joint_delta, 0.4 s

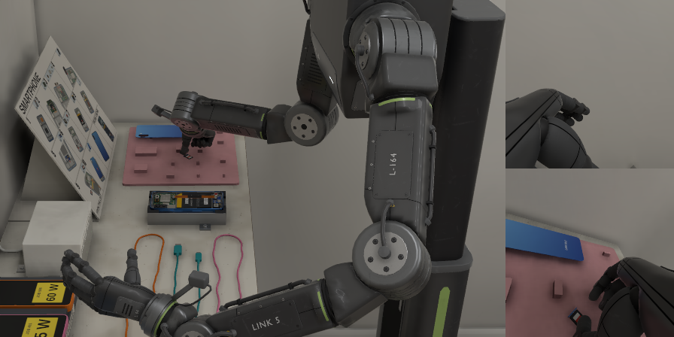R joints -1 -1 32 88 -42 -77 103, 326 -492 25, 19 -19 -96, -57 -82 5, 11, tips 14 22 90, 15 56 92, 5 36 62, -9 33 56, -18 33 50. L joints 6 49 -31 78 19 47 114, 510 271 249, 30 -94 17, -91 -34 -23, 81, tips 13 10 103, 18 -89 104, 3 -89 105, -11 -90 102, -24 -88 86. Torso joints 879. Base. Camera 450 1328 971, -13 -87 -48, -99 14 3

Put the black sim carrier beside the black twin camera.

R507510497447499542522499t500500500i500500500m500500500r500500500l500500500 B500500500
